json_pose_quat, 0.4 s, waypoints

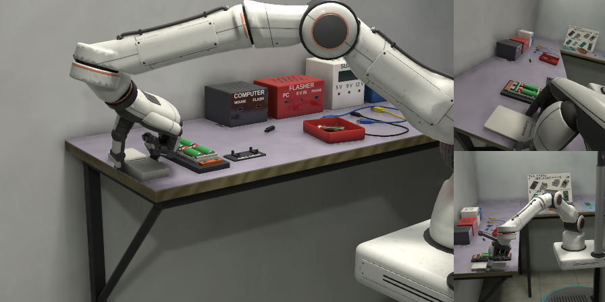R 599 384 21, 39 -7 -92, -11 -99 3, 42, tips 22 14 177, 22 92 179, 9 62 106, -14 57 94, -30 56 85. Camera -713 1162 471, 77 -58 -28, -61 -80 0
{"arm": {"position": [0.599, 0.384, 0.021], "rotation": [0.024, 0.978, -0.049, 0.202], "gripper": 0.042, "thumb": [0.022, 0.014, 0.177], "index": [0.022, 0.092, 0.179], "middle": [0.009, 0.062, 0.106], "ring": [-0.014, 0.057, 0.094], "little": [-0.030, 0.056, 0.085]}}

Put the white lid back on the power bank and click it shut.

{"arm": {"gripper": 0.023, "thumb": [0.024, 0.058, 0.169], "index": [0.027, 0.056, 0.164], "middle": [0.009, 0.062, 0.098], "ring": [-0.014, 0.057, 0.088], "little": [-0.029, 0.057, 0.078]}}
